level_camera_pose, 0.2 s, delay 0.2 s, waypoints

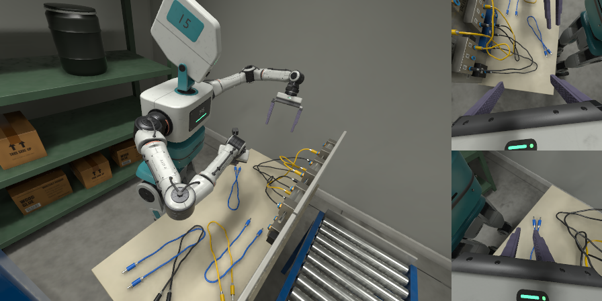R 118 647 790, 7 81 58, 99 1 -14, 34. L 365 512 976, -16 91 -38, -92 0 38, 128. Base. Camera 764, 8 59 80, 99 -14 0
R529662447507581558599501486034 L591628494484591462408500538128 B500500500

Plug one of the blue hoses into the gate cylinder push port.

R539668463502579561600500496034 L591628494484591462407500538128
